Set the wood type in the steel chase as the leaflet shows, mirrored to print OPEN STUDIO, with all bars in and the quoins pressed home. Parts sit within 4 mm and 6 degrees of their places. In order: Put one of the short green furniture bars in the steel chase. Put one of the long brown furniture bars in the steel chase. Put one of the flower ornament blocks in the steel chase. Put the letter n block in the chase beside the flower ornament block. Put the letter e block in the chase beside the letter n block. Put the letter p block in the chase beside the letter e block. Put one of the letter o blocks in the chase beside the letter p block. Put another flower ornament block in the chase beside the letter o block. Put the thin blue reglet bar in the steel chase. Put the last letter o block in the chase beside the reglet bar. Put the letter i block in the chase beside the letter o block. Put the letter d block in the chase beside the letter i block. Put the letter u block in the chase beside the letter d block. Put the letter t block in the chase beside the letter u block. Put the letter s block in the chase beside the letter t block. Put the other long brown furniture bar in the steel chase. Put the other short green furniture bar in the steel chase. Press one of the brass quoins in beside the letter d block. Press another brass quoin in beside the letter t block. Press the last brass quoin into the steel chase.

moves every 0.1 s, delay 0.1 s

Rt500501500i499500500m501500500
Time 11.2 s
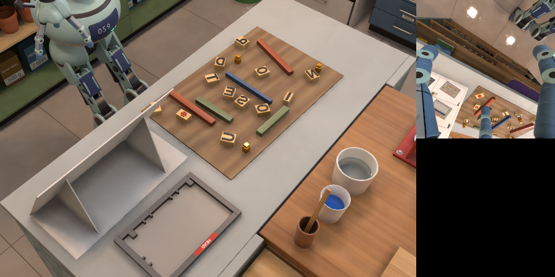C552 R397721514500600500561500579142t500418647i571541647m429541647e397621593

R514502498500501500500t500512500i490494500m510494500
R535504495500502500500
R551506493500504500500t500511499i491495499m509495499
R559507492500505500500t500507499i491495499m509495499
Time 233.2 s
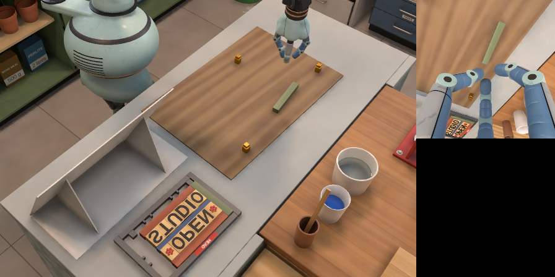C552 R560733511499600501575501433016t500488646i521512647m490506646e490661560

R500546478499491499500
R500544480499492500500
R500538485
R500531491500499499500
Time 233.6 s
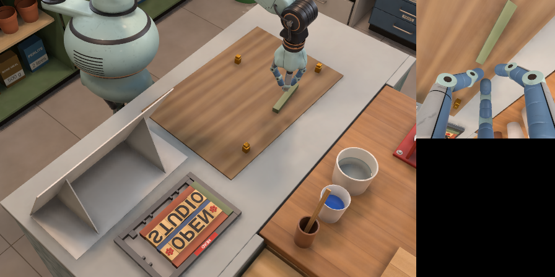C552 R560752501500600500582501443016t500488646i521512647m490506646e493674554

R500517496500499499500
hold
hold
hold
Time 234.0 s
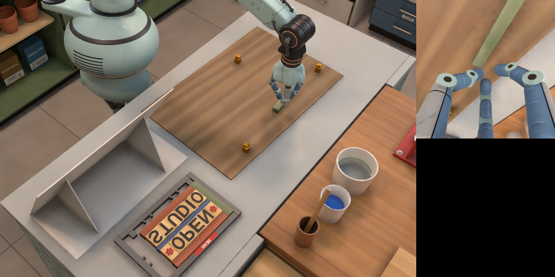C552 R560761499500600500583500445016t500488646i521512647m490506646e494679551

Rt500486500i491495501
hold
Rt500485500i490495500
Rt500486500
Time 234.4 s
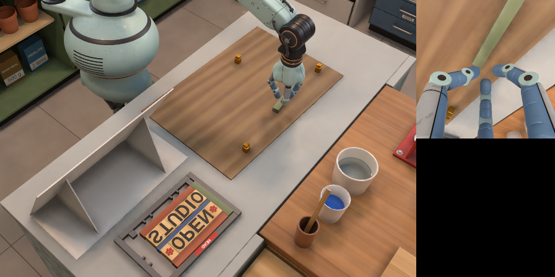C552 R560761499500600500583500445019t500478646i517509648m490506646e494679551

Ri496498499
hold
hold
hold
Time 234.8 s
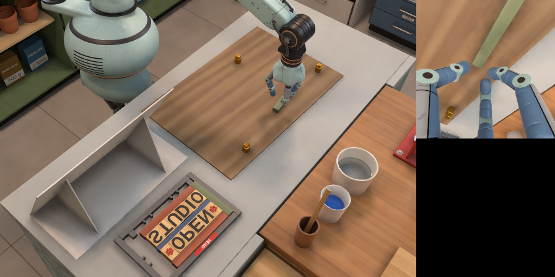C552 R560761499500600500583500444023t500465646i510506647m490506646e494679551

hold
R501513500
R501526499499501500500
R501528499
R500522500
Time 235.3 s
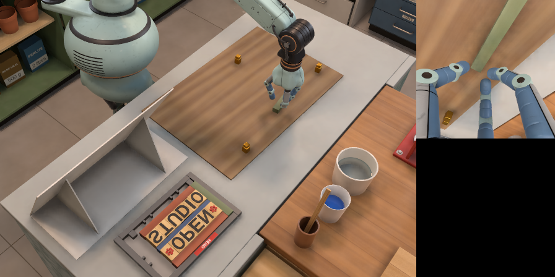C552 R560766499500600500583500444023t500464646i510506647m490506646e495682551

R500512501
hold
hold
hold
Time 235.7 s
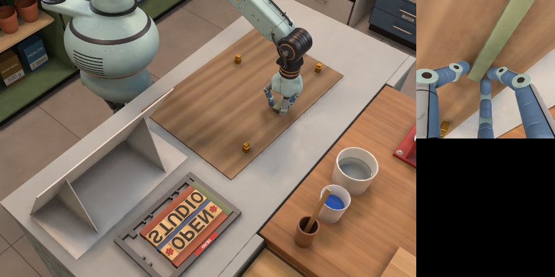C552 R561772499500600499583500444023t500464646i510506647m490506646e496684551

Rt500511500
hold
hold
Rt500507500
Rt500509499m499498500
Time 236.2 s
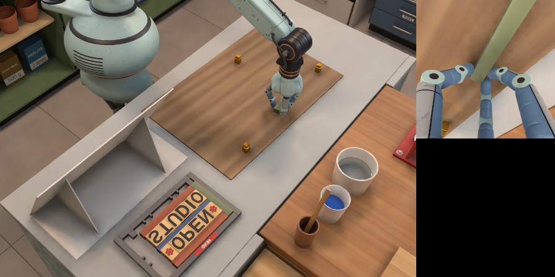C552 R561772499500600499583500444018t500472647i510506647m490507646e496684551

Rt500511498i501499499
Rt500512496i501497498m498495500
Rt500511495i501495498m499493500
Rt500510494i501492497m499491499
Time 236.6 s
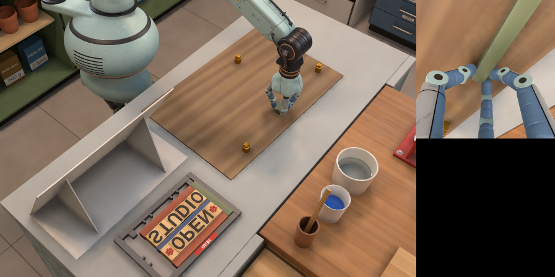C552 R561772499500600499583500444018t500476648i510508646m490508647e496684551

hold
hold
hold
R504483506500501500500
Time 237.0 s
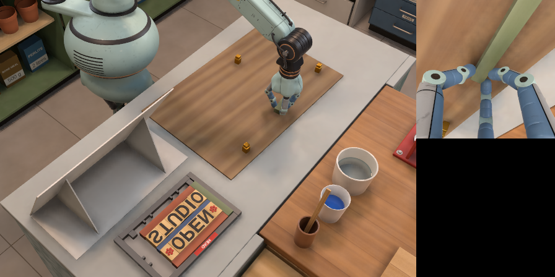C552 R561772499500600499583500444018t500475646i511507645m489507647e496684551

R509467514500505500500
R516468528500517500500
R522482538500529501500
R525491541500536501500
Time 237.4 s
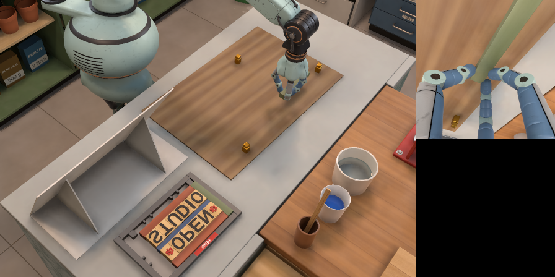C552 R565761507500600499572500430018t500475646i511507645m489507647e496678555

R524495539499538500500
R522498537500538500500
R522500537500539501500
R523501538500538501500
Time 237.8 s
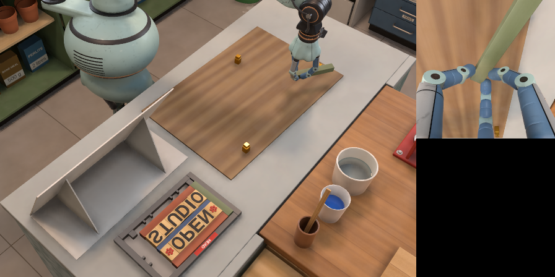C552 R575759525498600499522500402018t500475646i511507645m489507647e501678565

R523500539500535500500
R520500535500528500500
R517501528501520500500
R510501515501510500500
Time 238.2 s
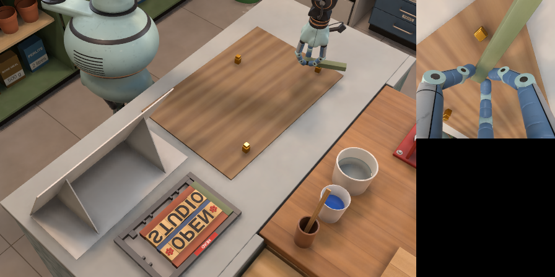C552 R584760541497600500475499403018t500475646i511507645m489507647e506684572

R503501505
hold
R500499500500500499500
hold
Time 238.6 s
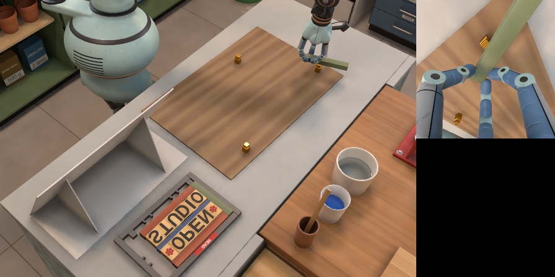C552 R586760544497600501469500405018t500475646i511507645m489507647e508687573

hold
hold
B495503497
B485508491
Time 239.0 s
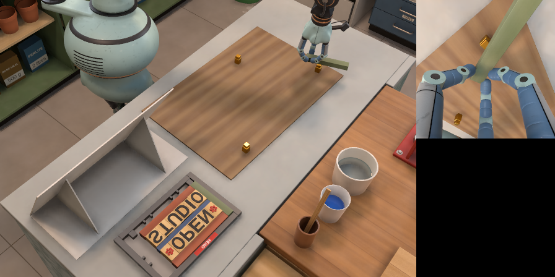C552 R586760543497600501469500405018t500475646i511507645m489507647e507686574

B474514485
B464519480
B457523475
B451527471
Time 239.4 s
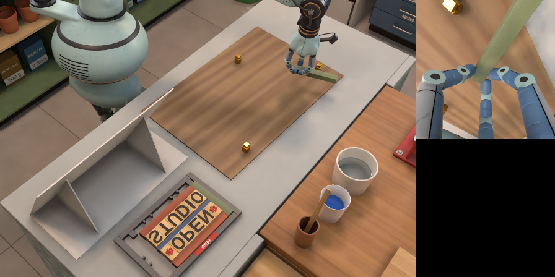C552 R572760526497600501465500407018t500475646i511507645m489507647e497686563

B447530469
B445532467
B444532467
B444531467
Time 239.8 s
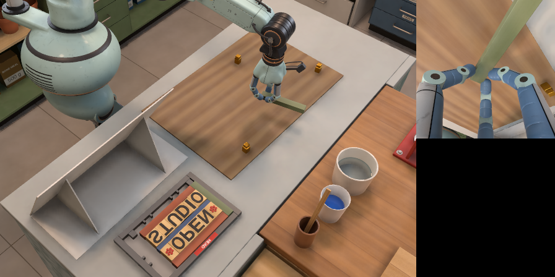C552 R542760496497600502456500410018t500475646i511507645m489507647e472686540

B448529469
B454526472
B461522477
B469517482
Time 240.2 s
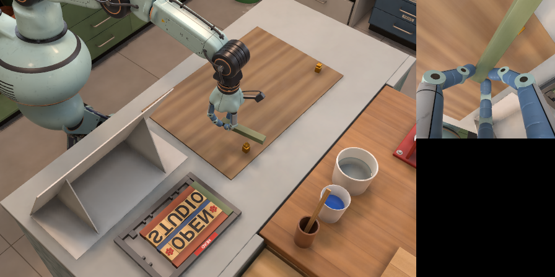C552 R511760470498600502448501415018t500475646i511507645m489507647e445686520

B479511488
B489505494
B494500498
B489495500
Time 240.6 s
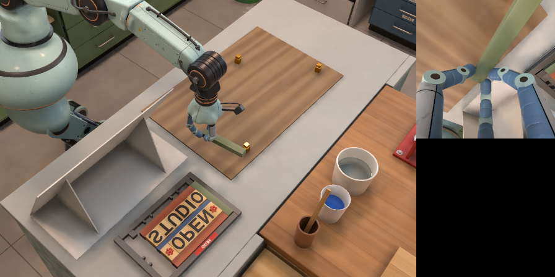C552 R500760462498600502445500416018t500475646i511507645m489507647e433686512

B478491500
B466487500
B455483500
B448481500
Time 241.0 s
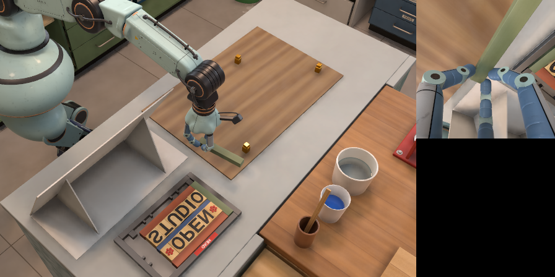C552 R497760451498600501445500416018t500475646i511507645m489507647e430686503

B443479500
B441477500
B441477500
B441478500
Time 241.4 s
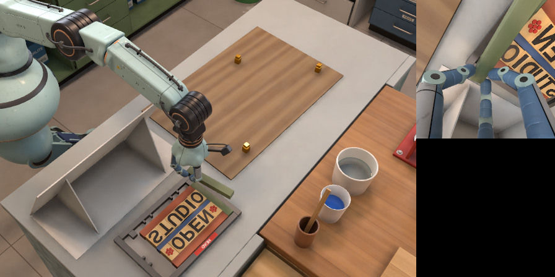C552 R490760425498600502445500416018t500475646i511507645m489507647e423686478

B446480500
B454482499
B461485499
B472489500
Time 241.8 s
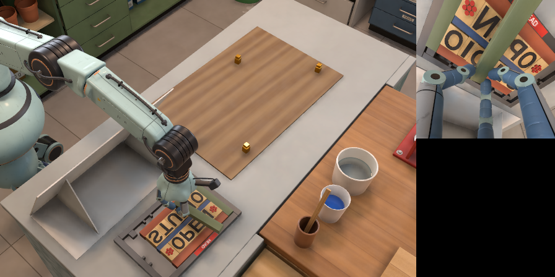C552 R483760401498600502445500416018t500475646i511507645m489507647e416686454

B483494500
hold
hold
hold
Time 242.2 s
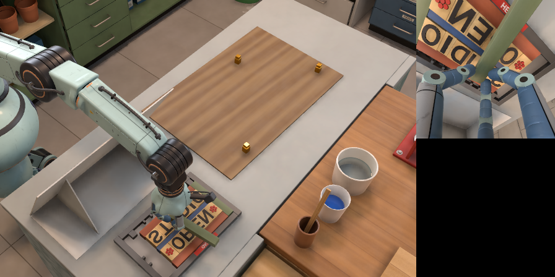C552 R481760395498600502445500416018t500475646i511507645m489507647e413686445

hold
hold
hold
hold
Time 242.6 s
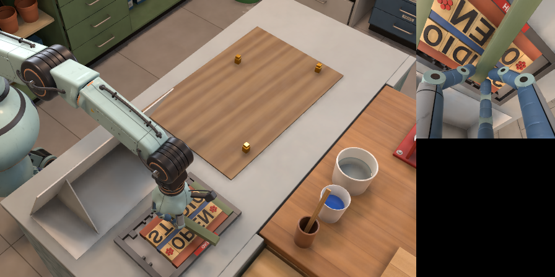C552 R481760395498600502445500416018t500475646i511507645m489507647e413686445

R497500499
R481500493500503500500
R463499486499507501500
R452499482499509501500
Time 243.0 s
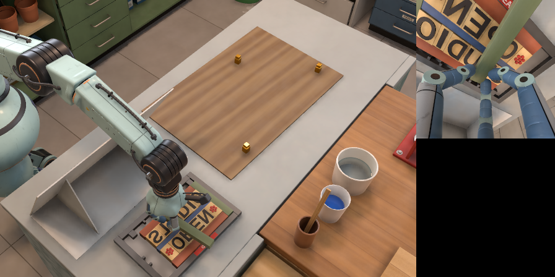C552 R475760393497600502442500418018t500475646i511507645m489507647e411682445

R450502481499509502500
R461511485499507501500
R476518491500503501500
R489512496
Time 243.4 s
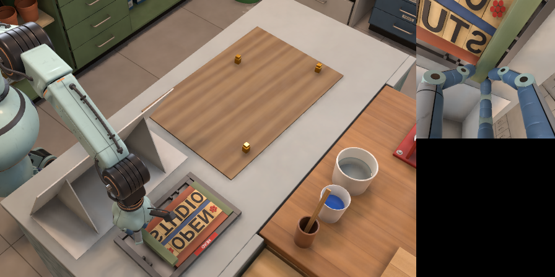C552 R457763386496600501433498426018t500475646i511507645m489507647e403668443

R497504499
hold
hold
R502502499503501502500
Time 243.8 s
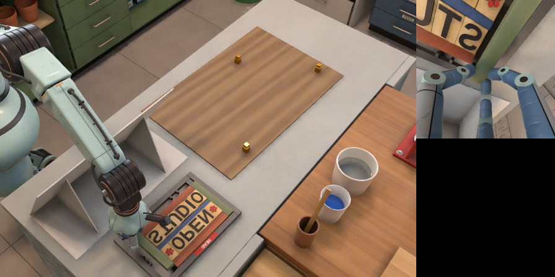C552 R455765385496600501433498425018t500475646i511507645m489507647e403669442

R503505497506501504500
R503508497505501504500
R502508499503500502500
R503506500
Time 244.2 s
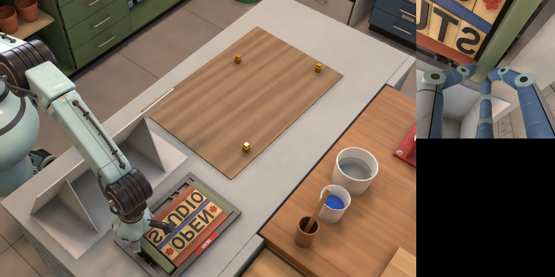C552 R456768384491599507433499426018t500475646i511507645m489507647e404676439

R504503500
R503502501
R503501501
hold
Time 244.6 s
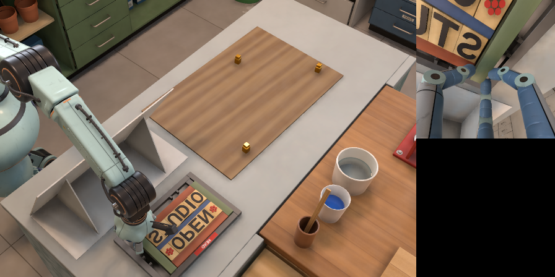C552 R457769384491599508433500426018t500475646i511507645m489507647e405680438

hold
R500500500
hold
Rt500489500i499499502m501499499
Rt500482499i497497502m501498498
Rt500483499i495496501m502498498
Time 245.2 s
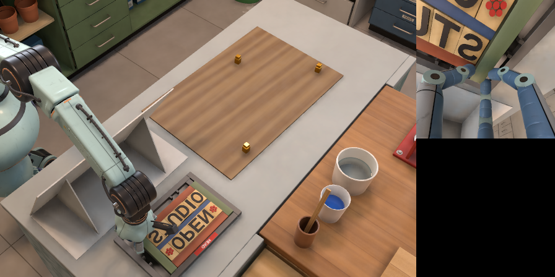C552 R458769385491599508433500426019t500473646i511507646m489506647e405680438

Rt500491499i497498500m502499498
Rt500503500i499499499m501500499
Rt500507501i502500499m499501501
Rt500507501i505501498
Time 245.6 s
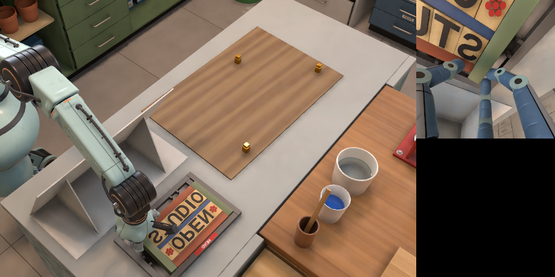C552 R458769385491599508433500426025t500458645i508505647m491505645e405680438

Ri507502499
Ri507502499
Ri502501500
Ri498500501
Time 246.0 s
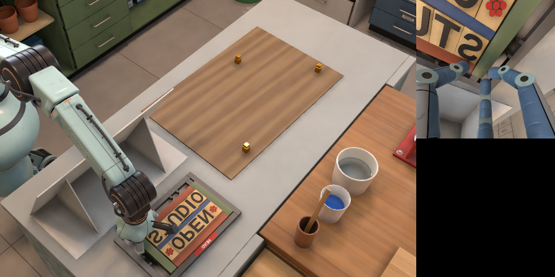C552 R458769385491599508433500426025t500465646i513506645m490506646e405680438

Ri496499501
hold
hold
R499498499t500499500
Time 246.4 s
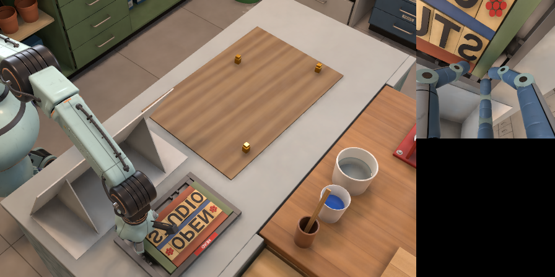C552 R458769385491599508433500426024t500465646i511506646m490506646e405680438

R499496499
R498492499
R499487499500502500500
R504476504499508499500
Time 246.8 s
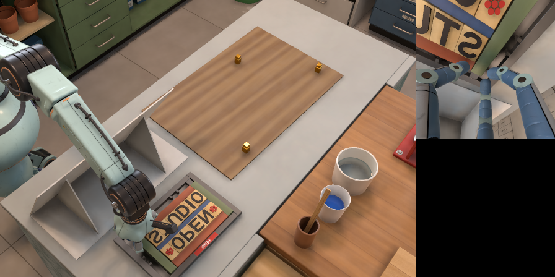C552 R457767384491599508433500426024t500464646i511506646m490506646e405679438

R509468511498517498500
R515472520496527497500
R519484525494535497500
R521491527494534497500
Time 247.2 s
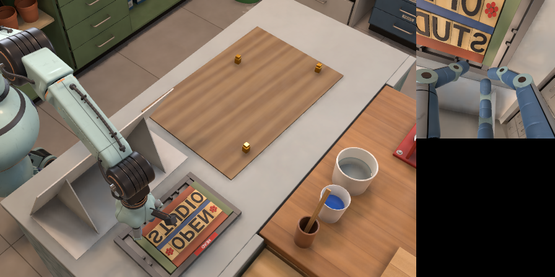C552 R461756389496600506416500445024t500464646i511506646m490506646e404669443

R520493525495528498500
R512496515498516499500
hold
R500501500
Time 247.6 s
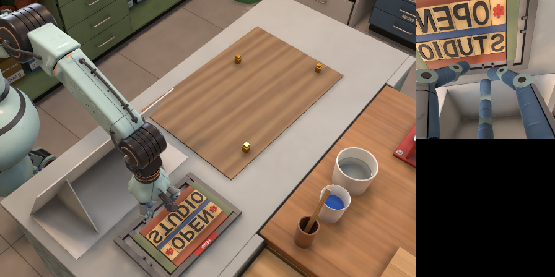C552 R468753399500600500402500482024t500464646i511506646m490506646e406663451

hold
hold
hold
Rt500514501i508505500m492505500
Rt500512503
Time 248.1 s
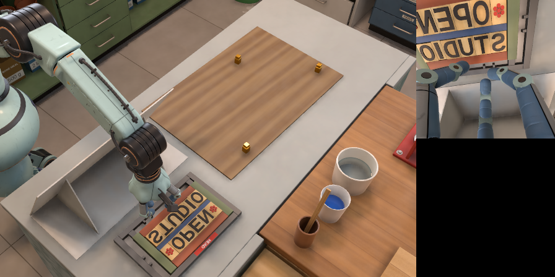C552 R469753399500600501402500483024t500464646i511506646m490506646e406663451

Rt500513502
Rt500515499
hold
hold
